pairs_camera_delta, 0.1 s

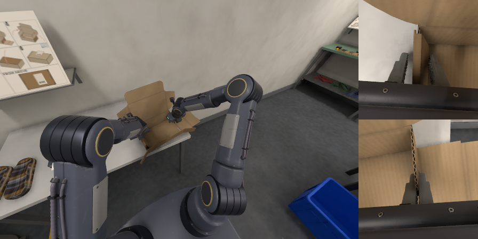R -39 8 848, -21 35 91, 86 -38 34, 2. L -247 94 765, -26 30 92, 85 -39 36, 34. Base. Camera 664, 0 -67 -74

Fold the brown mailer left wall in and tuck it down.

R: position x=+1 y=+1 z=+2 rotation rx=-0.5 ry=+0.4 rz=+0.1 grip=+1 | L: position x=-1 y=+0 z=+1 rotation rx=-0.1 ry=+0.1 rz=-0.2 grip=-7 | base forward=+0 left=+0 turn_left=+0.0
